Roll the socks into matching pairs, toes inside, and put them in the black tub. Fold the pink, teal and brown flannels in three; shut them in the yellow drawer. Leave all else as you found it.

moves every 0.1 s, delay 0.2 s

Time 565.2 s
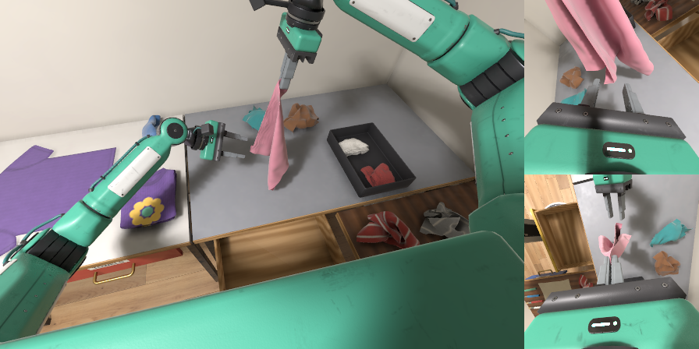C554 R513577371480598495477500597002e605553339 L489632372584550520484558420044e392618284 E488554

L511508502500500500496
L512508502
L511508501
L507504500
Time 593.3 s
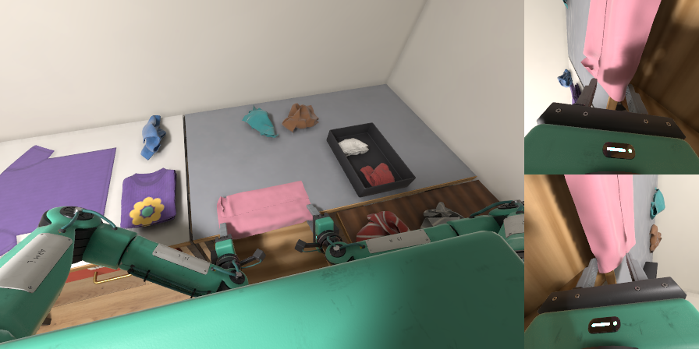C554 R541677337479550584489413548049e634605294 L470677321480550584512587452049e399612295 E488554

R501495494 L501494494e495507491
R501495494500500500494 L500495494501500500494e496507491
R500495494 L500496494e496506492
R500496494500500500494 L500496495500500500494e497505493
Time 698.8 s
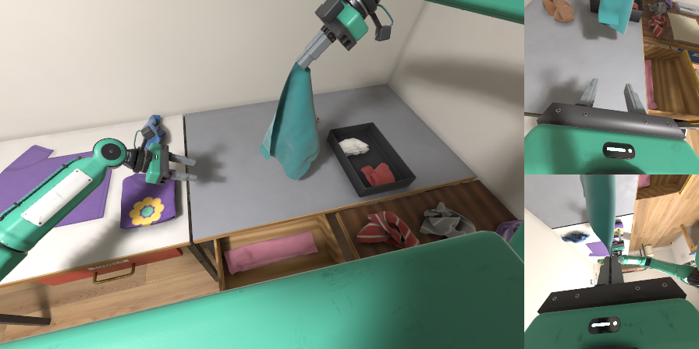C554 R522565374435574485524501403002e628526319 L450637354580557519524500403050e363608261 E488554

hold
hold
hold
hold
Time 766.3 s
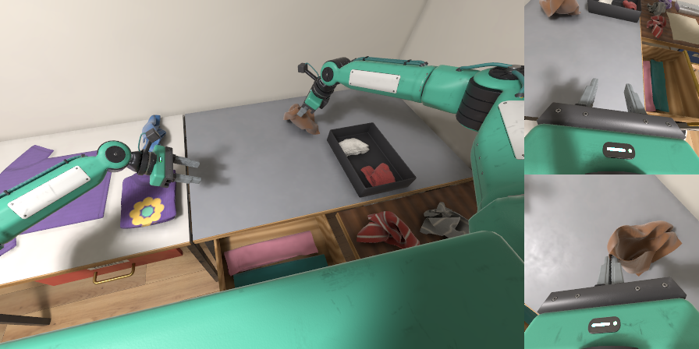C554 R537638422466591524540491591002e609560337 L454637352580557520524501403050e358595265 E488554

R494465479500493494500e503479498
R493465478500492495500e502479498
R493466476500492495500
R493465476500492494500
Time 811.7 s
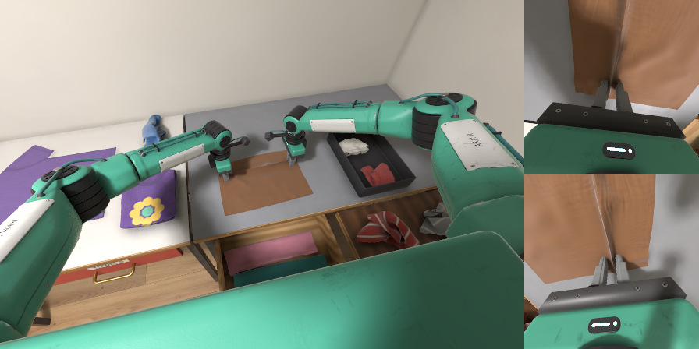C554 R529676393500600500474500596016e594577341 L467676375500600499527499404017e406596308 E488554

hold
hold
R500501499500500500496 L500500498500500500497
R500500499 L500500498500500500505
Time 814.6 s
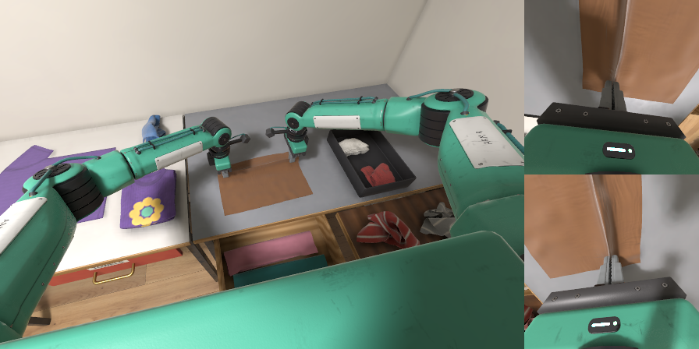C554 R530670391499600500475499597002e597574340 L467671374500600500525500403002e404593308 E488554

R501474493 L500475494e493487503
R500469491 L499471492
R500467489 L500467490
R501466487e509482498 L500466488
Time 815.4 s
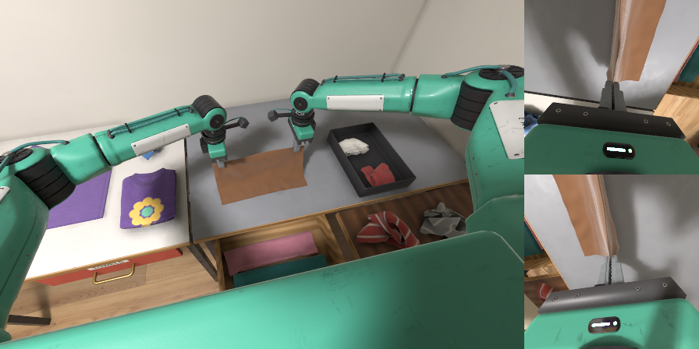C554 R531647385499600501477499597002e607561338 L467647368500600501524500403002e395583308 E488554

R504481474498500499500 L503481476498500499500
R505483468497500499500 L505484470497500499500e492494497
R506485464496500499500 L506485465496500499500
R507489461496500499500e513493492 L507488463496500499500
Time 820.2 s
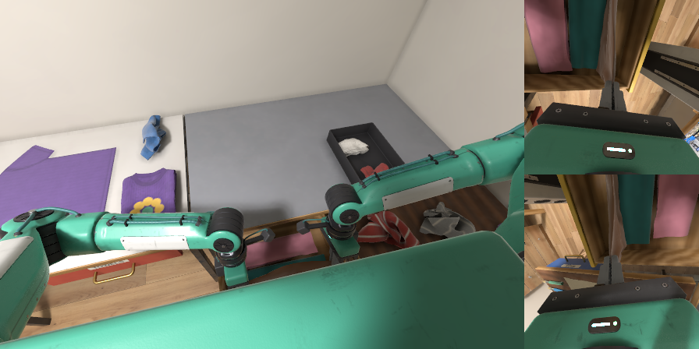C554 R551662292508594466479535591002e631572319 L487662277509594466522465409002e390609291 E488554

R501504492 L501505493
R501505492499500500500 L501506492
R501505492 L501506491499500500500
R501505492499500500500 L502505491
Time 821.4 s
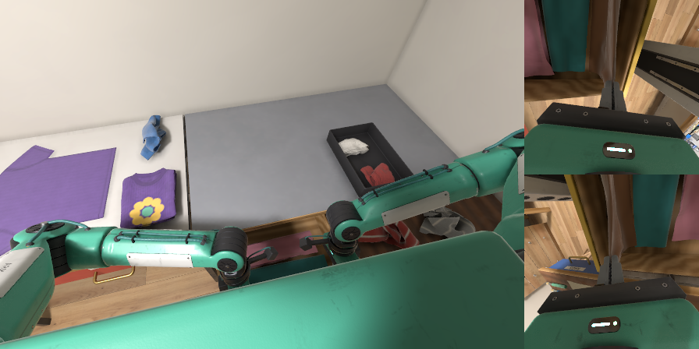C554 R553669284509592462479539590002e630577318 L489669268510592462521461411002e391615287 E488554

R502513489499500499500 L502513487499500499500
R501513491 L501512490
R501512492 L501512492
R501512493 L501512493
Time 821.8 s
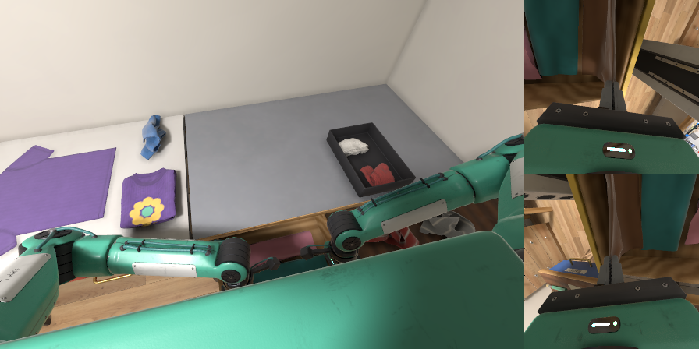C554 R554675278509591460479541589002e629581317 L491675262510591460521459411002e393619284 E488554

R501512493 L501512493
R501511495 L501511495
R500509496 L500510497
R500506498e497501503 L499506498
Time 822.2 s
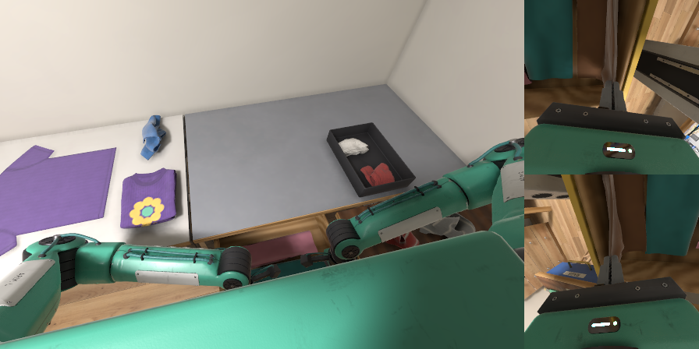C554 R555680276510591460479542589002e628585317 L491680259510591460521458412002e394621282 E488554

hold
hold
hold
hold
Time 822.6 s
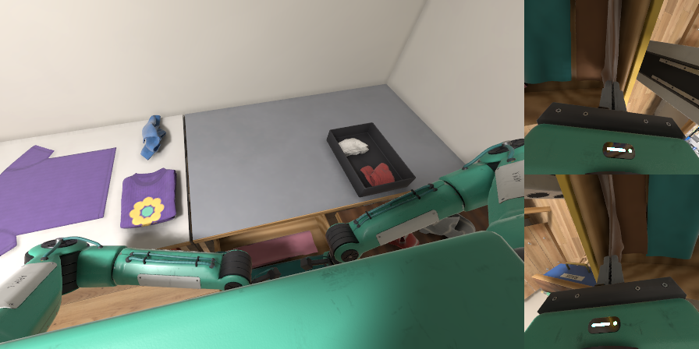C554 R555684275509591460479541589002e627586317 L492683258510591460521458412002e394623281 E488554

R499499499
hold
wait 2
R500501497495500499500 L500501498495500499500
R500502495490500498500 L501503496490500498500
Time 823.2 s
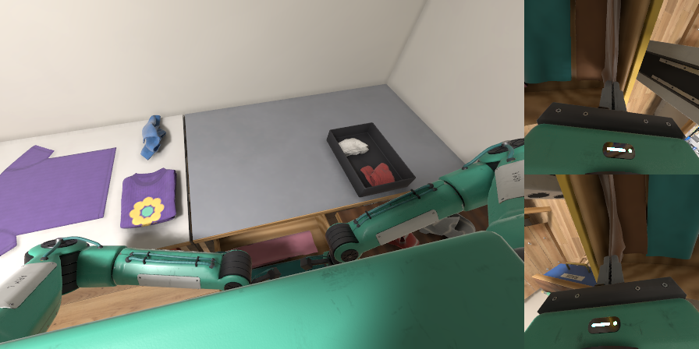C554 R555683275509591460479541589002e627586317 L492683258510591460521458412002e394623281 E488554

R500503495488500497500 L501504496487500497500
R500504496487500497500 L500504497487500496500
R500504497487500497500 L499505497488500496500e499501498
R499504497489500497500 L500505498489500497500
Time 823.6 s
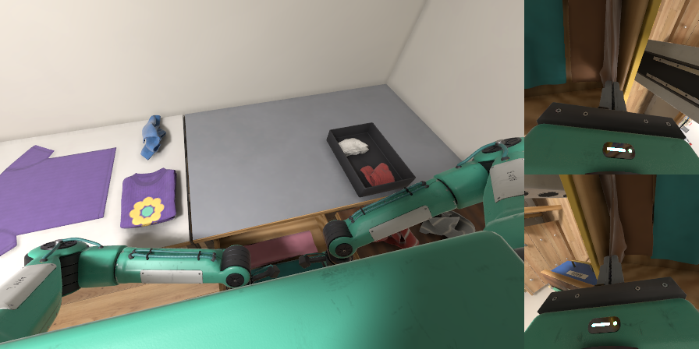C554 R555684274512585449480552583002e625587319 L492685257512585449520448417002e394623280 E488554

R499504498493500498500 L500505499493500498500
R499505499 L500505499497500499500
R500506500499500500500 L499505499499500500500
R500506500499500500500 L499505500499500500500
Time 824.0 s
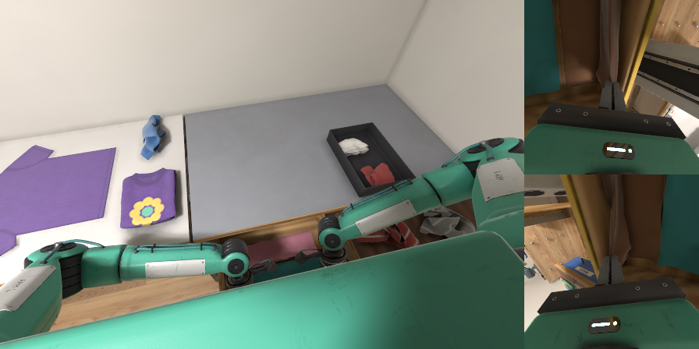C554 R555687273515576437483565574002e621589321 L492687257516576436517435426002e394624279 E488554

L500504500
hold
hold
hold
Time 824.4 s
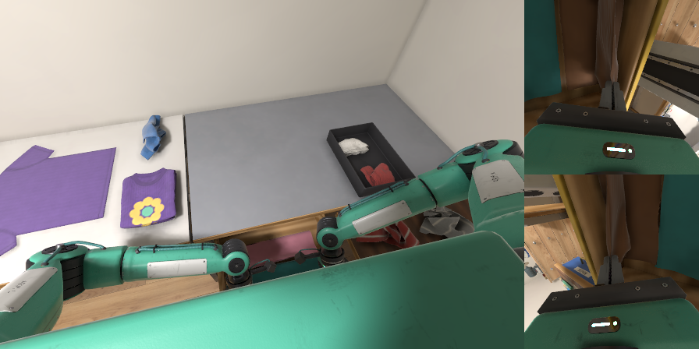C554 R555689273515575436483566573002e620591321 L492689257516575435517433427002e394625278 E488554

L499499499
R498500503 L498499503
R497500507501500500500 L497500508501500500500
R497500510 L497500510
R498501510501500500500 L497501510501500501500
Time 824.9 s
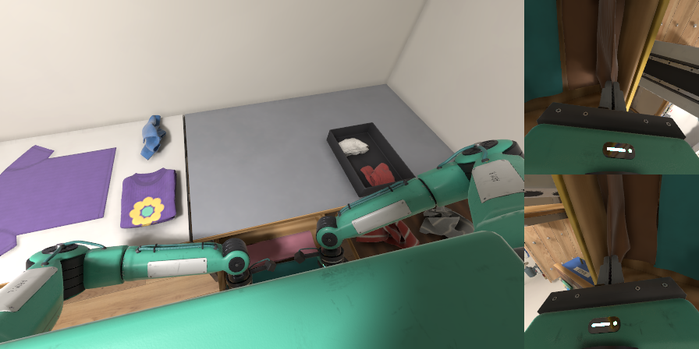C554 R555689274515575436483566573002e620591321 L492689258516575436517434427002e394625279 E488554

R497503509502500500500 L497503510502500501500
R497504509503500501500 L497504510503500501500
R497506510504499501500 L497506509504500501500
R497508509504500501500e495500504 L497508508504500500500
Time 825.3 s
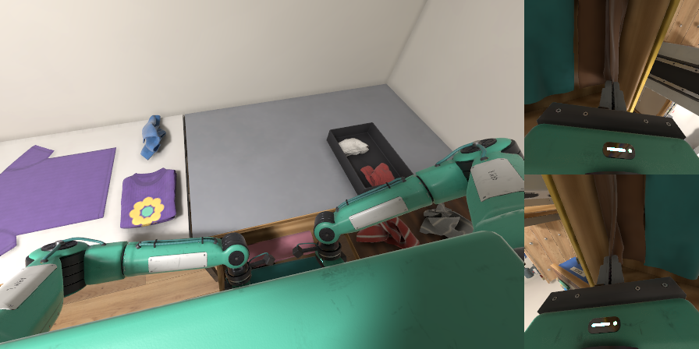C554 R554690279515577437482564575002e619591322 L491690263515576437518436426002e394624280 E488554

R497509508504500501500 L497509507504500500500
R498509507504500501500 L497510507504500501500
R498509506504500500500 L498509506503500501500
R498508504503500500500 L499509504503500501500
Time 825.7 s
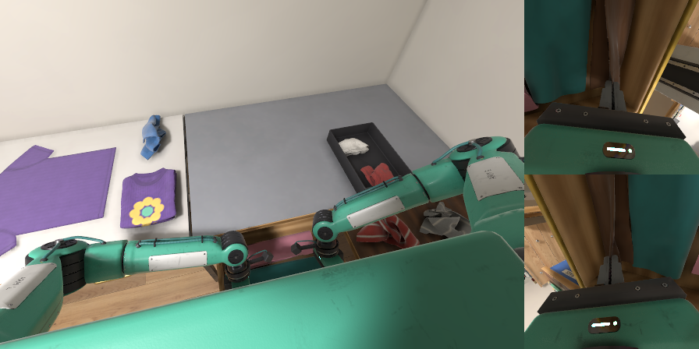C554 R553694283514580442481560578002e618591323 L490694267514580442518440422002e394623280 E488554

R499507503503500501500 L499508503503500501500
R499507502 L499507502
R499506501502500500500 L499506501502499500500
R499505501 L499505501502500500500
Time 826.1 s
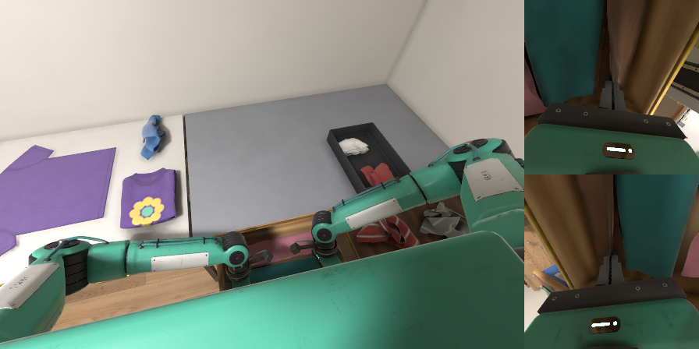C554 R553698285513583446480556581002e617592323 L489698269513583445519444420002e395624281 E488554

R500504500502500500500 L499504500502500500500
R500504500 L500504500
L500502499501500500500
hold
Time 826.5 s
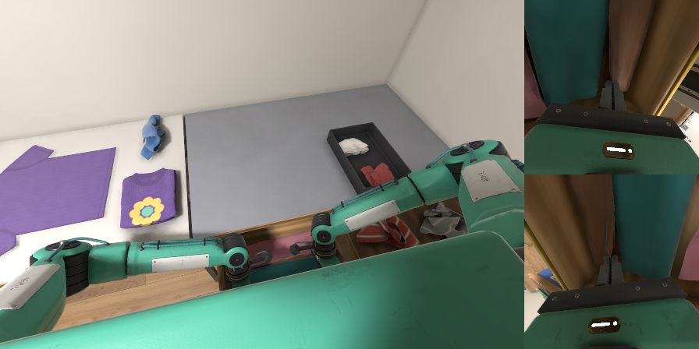C554 R553700285513584447480554582002e616593323 L489700269513584447520445419002e396624280 E488554

hold
hold
R499499501500500500490 L499500500500500500490
R498500503 L499500501
R498500504 L499500502
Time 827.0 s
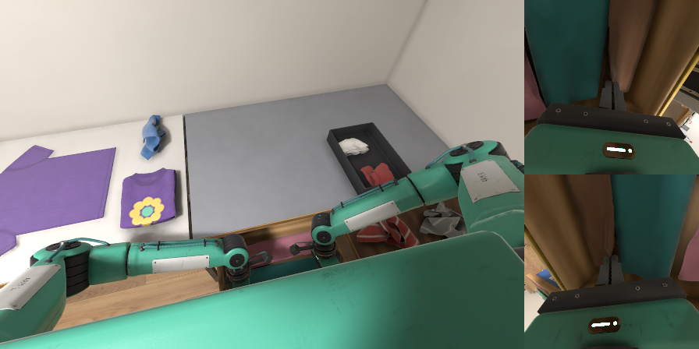C554 R553701286513584448480554582002e616594323 L489701269513584447520446418002e396624280 E488554

R499499503500500500510 L499499502500500500510
R499497503 L499498503
R498496504501500500504 L499496503501500500512
R498495505502500501500 L498495505
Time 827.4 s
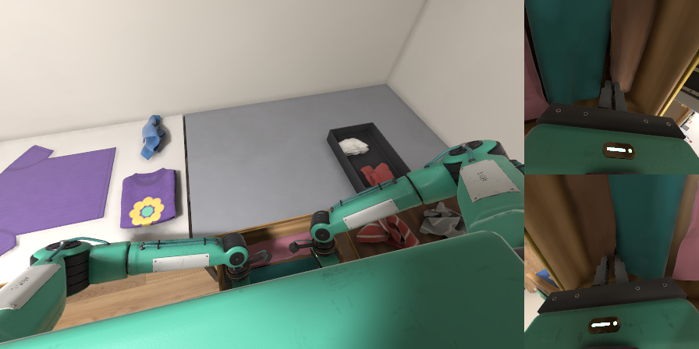C554 R552701287513584447480554582012e615593323 L489701271513584447520446418012e396624280 E488554

R498494506502500501504 L497495506502500501504
R498493507502500500500 L498493507502500501500
R497492507503500500500 L498492507503500500500
R498489506505500501500 L498489507505500501500
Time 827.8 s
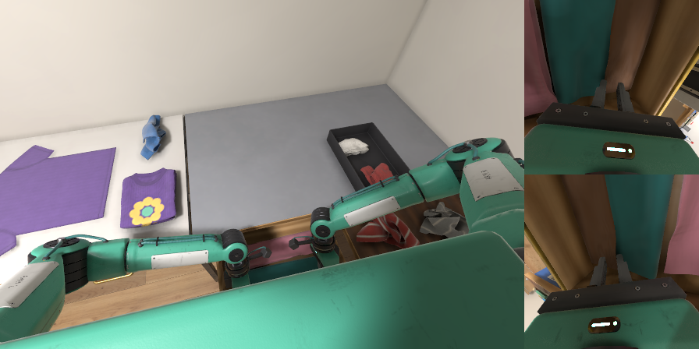C554 R551699290512585449480552583020e616592324 L488699273512585449520448417020e395623281 E488554

R498485505507500502504 L497486506507500502504
R499481503508500502500 L498481505508500502500e495488508
R499478502508500502500 L498478504509500502500e494487509
R499474502509500502500 L498474504509500502500
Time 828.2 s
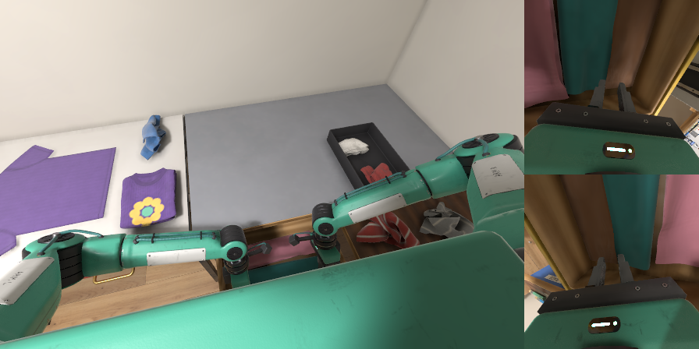C554 R551693293510589456479545587024e618589323 L487694276511589456521455413024e394620283 E488554

R499474502508500501500e512485497 L499473502507500502500
R499482501505500501500e506488500 L499482501505500501500
R499494499502500500503
R500499499500500500500
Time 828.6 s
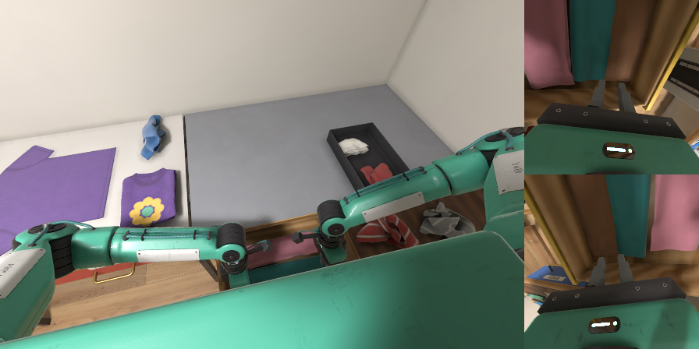C554 R550684294508594466478535591024e624582322 L487684278508594466522465409024e391615287 E488554

hold
L500499499
hold
hold
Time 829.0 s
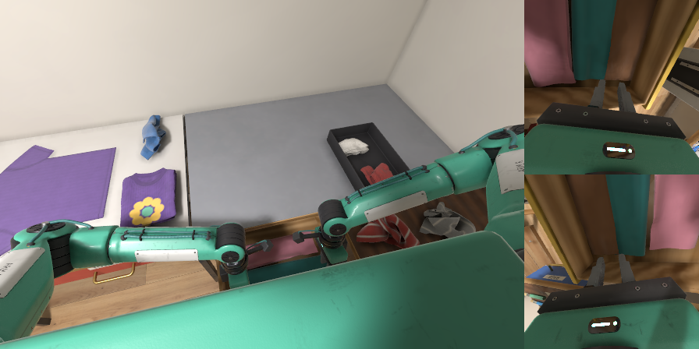C554 R550683294507594468478533592027e624581322 L487683278508594468522467408024e391615287 E488554

hold
R488494493506500501500 L496487503501500500500
R476489486512500502500 L493475507503500501500
R472487481514500503500 L489471509504500501500
R475489480514500504500 L486472509504500501500
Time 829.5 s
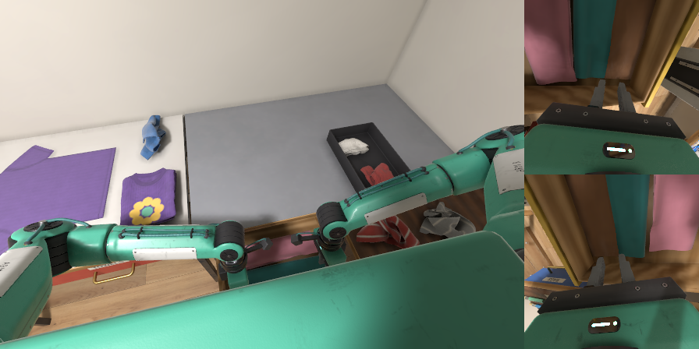C554 R547681292506596473478528593027e624582322 L486679280508595469522468408024e390614287 E488554

R478492479514500503500 L484473510504500501500
R480495478513500503500 L483474510504500501505
R482497475513500503500 L480476511505500499500
R483499472512500503500 L476476513506499496505
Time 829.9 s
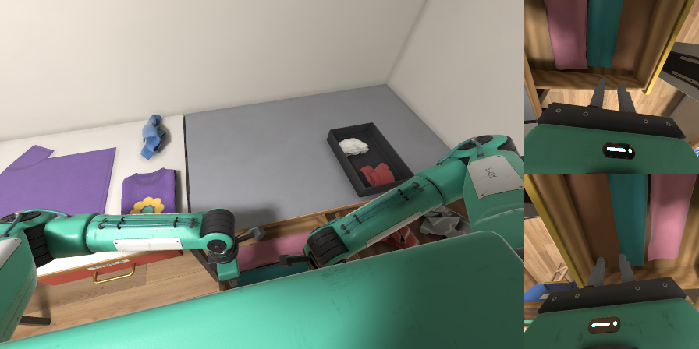C554 R537677284502600493477507597027e617590324 L480667284507596475523474406024e385607290 E488554

R484500469512500503500 L470476514507499495500
R486500466512500502500 L466476514507499494504
R488500464511500502500 L465478515508499494500
R491501464511500503500e467540481 L464480514508499495503e463472469
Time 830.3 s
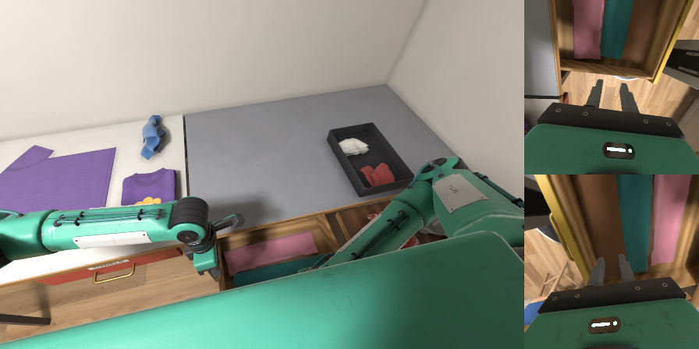C554 R531677274498600509477491597027e606606322 L471658289511598482523480405033e373598285 E488554

R495501466512499503500e475538474 L466482513507499495500
R498501468511500503500e490538462 L468484511507499495500
R502503469508500502500e506533455 L471487509505499496500
R506506470505500501500e514525455 L474489508504499497504
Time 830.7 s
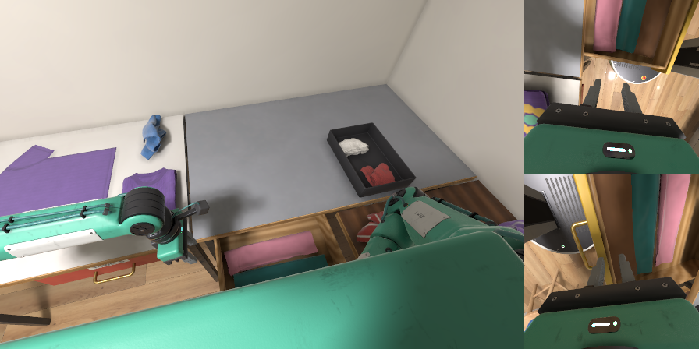C554 R527677258493596527478472593027e594624313 L454649297521598495523490403040e357587271 E488554

R507510475504500501500e516516461 L475489509503500497500
R505512480503500501500e515511467 L476490508503500497500
R503514487503500501500e514507474 L476491507503500497500
R502515492e515503478 L477492506503500498504
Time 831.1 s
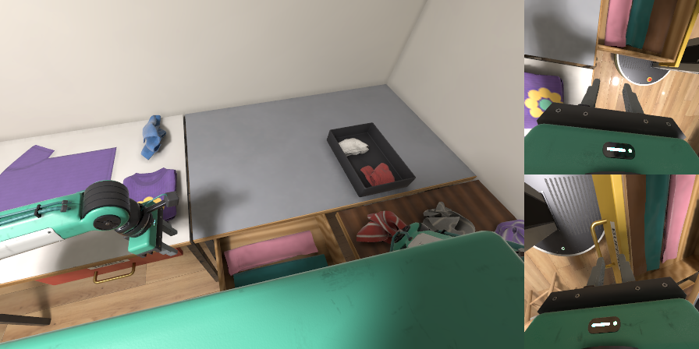C554 R528680247492594534479465591027e598635295 L444645301526597500523494403044e348579258 E488554

R502516495502499500500e515501480 L478492505503500498500
R502517497503499501500e514500481 L479494504503500497500
R502520498503500501500e513500481 L480496503503500497500
R501520498e512500482 L483497502503499497500
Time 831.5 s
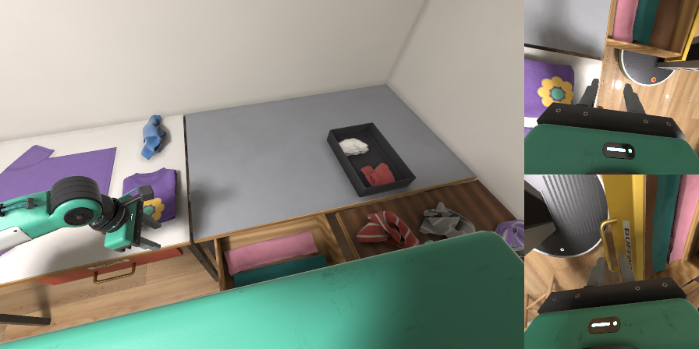C554 R529687243491592538478461589027e604638284 L432641304530595505523498403048e344573247 E488554

R500512499501500501500e507500489 L490498501
R501504500 L497499500501500500503
R501500500500500500500
hold
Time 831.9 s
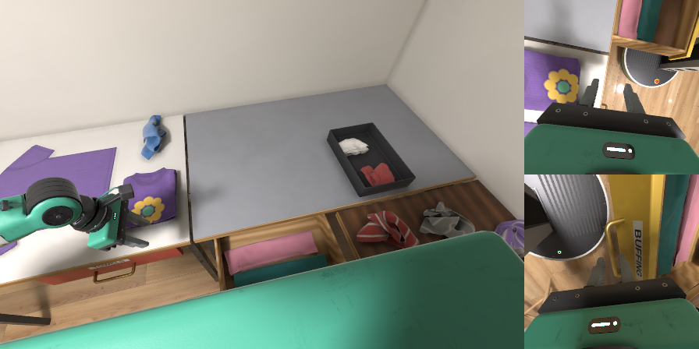C554 R529693243490591541479458588027e608638277 L426640305533594509524500403048e341570239 E488554

hold
hold
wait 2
R502500500 L502499500
hold
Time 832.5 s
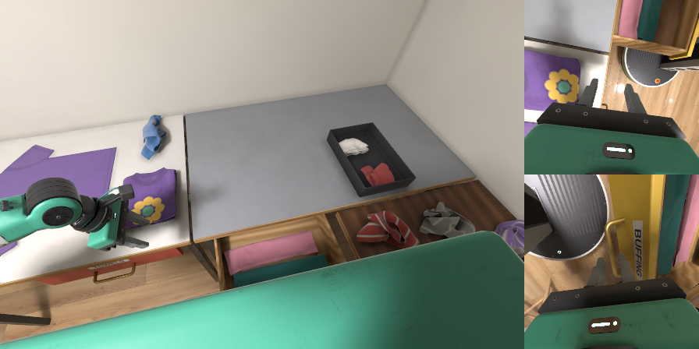C554 R529693243490591540479459589027e608638277 L426640305533594509524501403051e341570239 E488554

R501500499 L502499499
hold
hold
R500507503501500500500
R499514507
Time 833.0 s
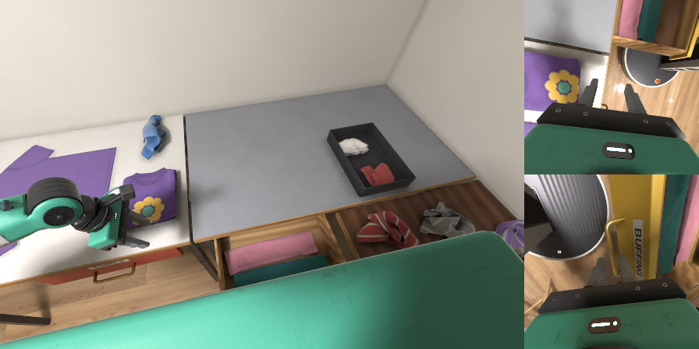C554 R529694243490591540479459589027e609638277 L427640305533594509524501403051e341570239 E488554

R499516507502500501500
R500513506
R500509504501500501500
R500506503501500500500
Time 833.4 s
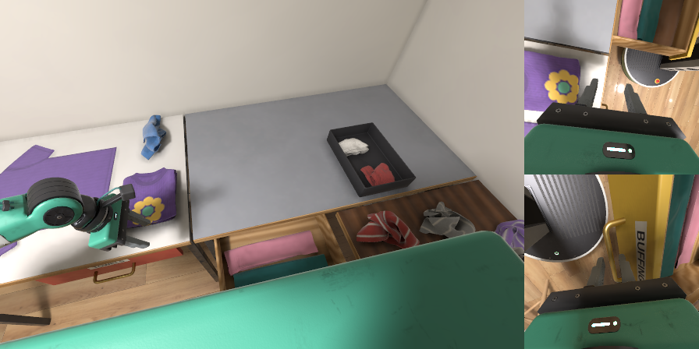C554 R529698245490590542479457588027e608638278 L427640305533594509524501403051e341570239 E488554

R500503501501500500500
hold
hold
R501500499500500500490
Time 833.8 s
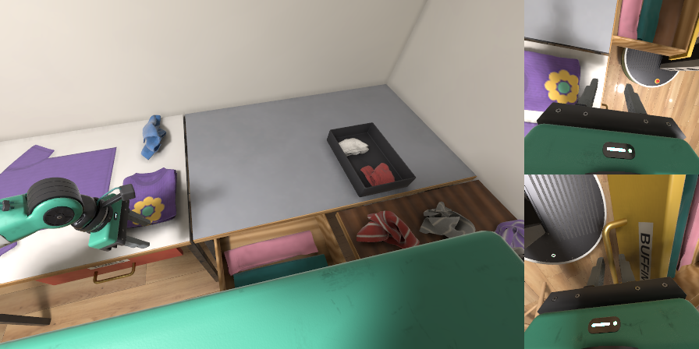C554 R529701247490590543479456587027e608638278 L427640305533594509524501403051e341570239 E488554

hold
hold
hold
R501499500500500500492
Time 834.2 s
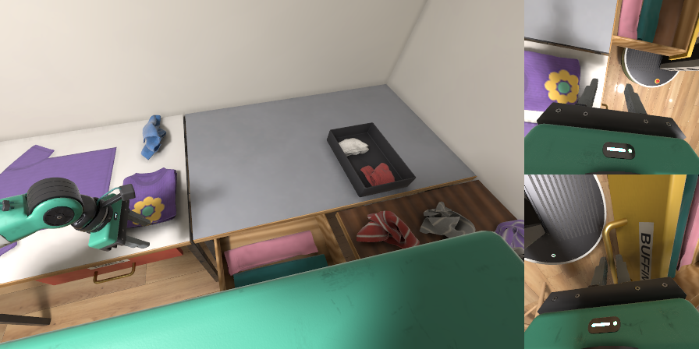C554 R529701246490590543479456587017e608638278 L427640305533594509524501403051e341570239 E488554

hold
R501500498
R501500498500500501495
R501500498500500501495
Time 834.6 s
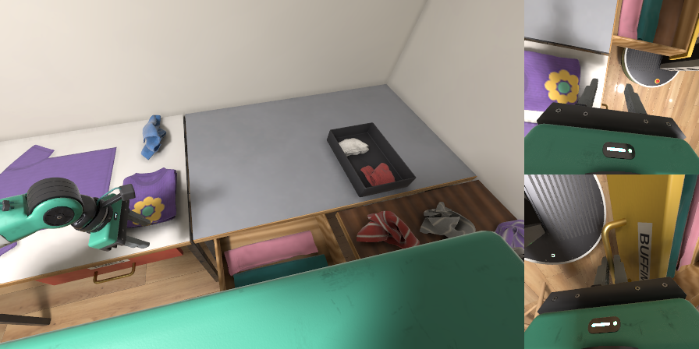C554 R529701247490590543479456587010e608638278 L427640305533594509524501403051e341570239 E488554

R501500498500501500495
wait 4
R501500500
R500500502501501501500
R499500505502501501500
R498500509e497499506
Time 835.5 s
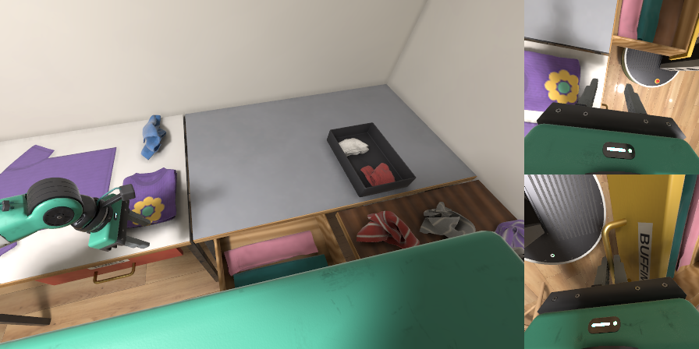C554 R529701247489589543478455587010e608638278 L427640305533594509524501403051e341570239 E488554

R497500514503501501500
R497499517
R496499519505501501500
R495499522507501502500
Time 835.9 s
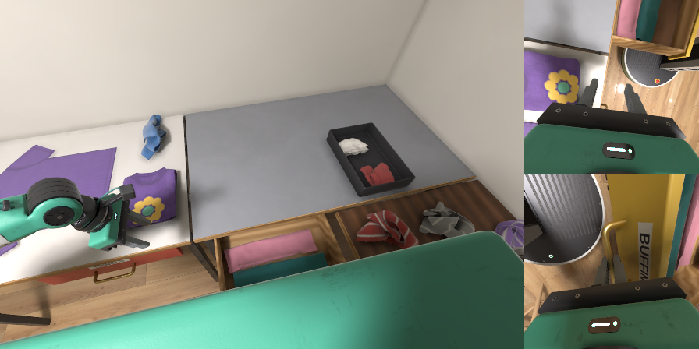C554 R528701249489589545478454586010e607637280 L427640305533594509524501403051e341570240 E488554

R494499527508501502500
R493499532508501502500e496497513
R492498537509501502500e496496516
R491498539509501503500e497495516
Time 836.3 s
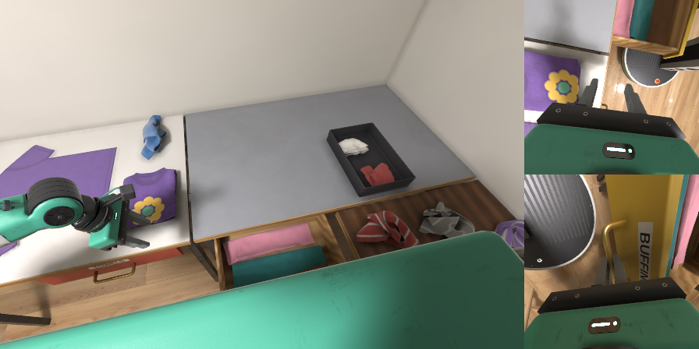C554 R526701257488586550479448583010e607636283 L427640305533594509524501403051e341570240 E488554

R491498540508501503500e497494515
R491498540508501502500e497494515
R492498539508501502500e496495514
R492498538508501502500e496495514
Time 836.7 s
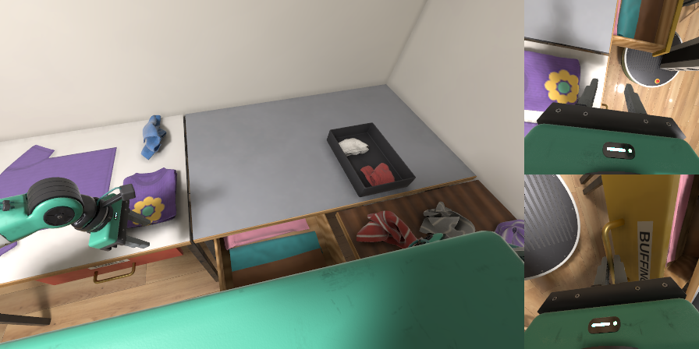C554 R523701269485581557480441578010e606634289 L427640305533594509524501403051e341570239 E488554

R492498537508501502500e496495513
R492497537507501502500e496495512
R492497536506501502500e496495513
R492497537506501502500e496495513
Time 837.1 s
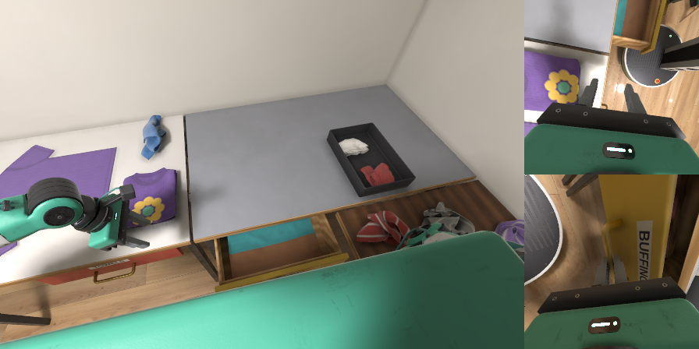C554 R520701285484574565482433572010e605632294 L427640305533594509524501403051e341570239 E488554

R492497537507501502500e496495512
R493497536507501502500e495495511
R493497533507501502500e495495511
R494496531506501502500
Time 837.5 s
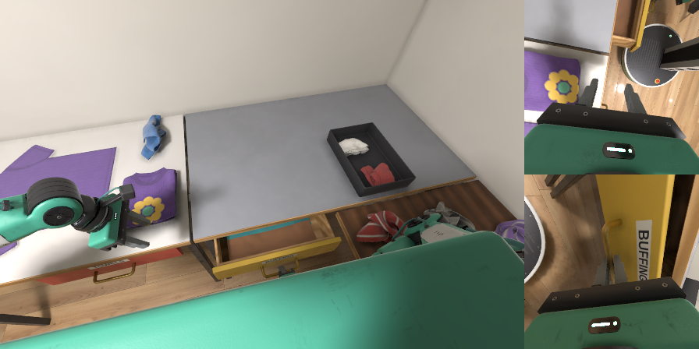C554 R516701298482569570483428567010e604630299 L427640305533594509524501403051e341570239 E488554

R494496528506501502500
R495496526506501502500
R496496521505501501500
R497496519504501501500
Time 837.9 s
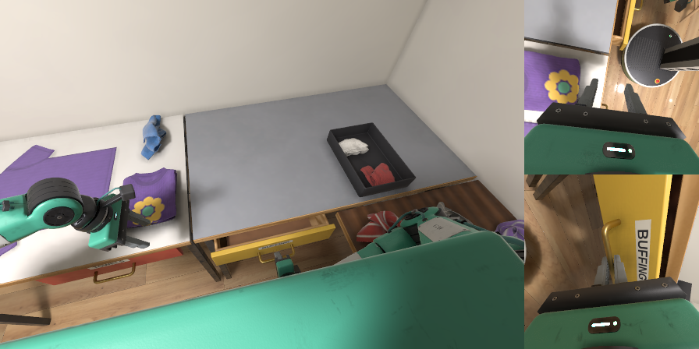C554 R514701308481565574484424563010e602628303 L427640305533594509524501403051e341570239 E488554

R497496517504501501500
R498496516504501501500
R498496514504501501500
R499496512e496498505
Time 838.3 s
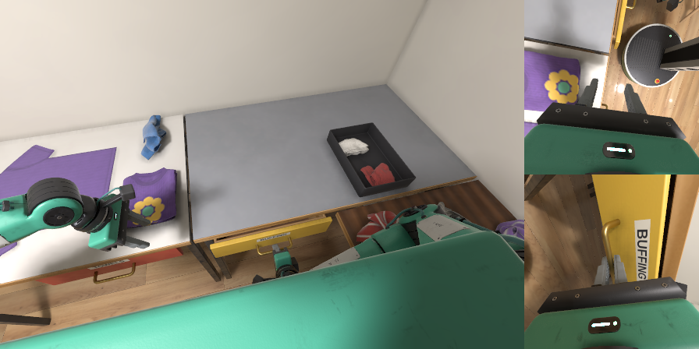C554 R512701315481562576485421560010e601628304 L427640305533594509524501403051e341570239 E488554

R499496508503501501500e497498505
hold
hold
R500496507
